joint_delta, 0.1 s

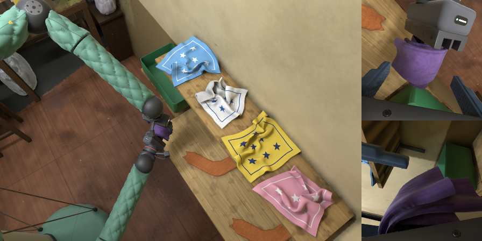R joints 14 11 -37 86 -132 -3 -148, 826 71 952, 83 55 6, 30 -34 -89, 3. L joints 90 24 -121 91 82 -60 105, 805 61 989, 9 6 -99, -56 83 0, 99. Torso joints 930. Base. Camera 624 -423 2079, 23 37 -90, 83 -55 -2

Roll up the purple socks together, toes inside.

R500500500500501500501499 L484495500485491507498499 B500500500
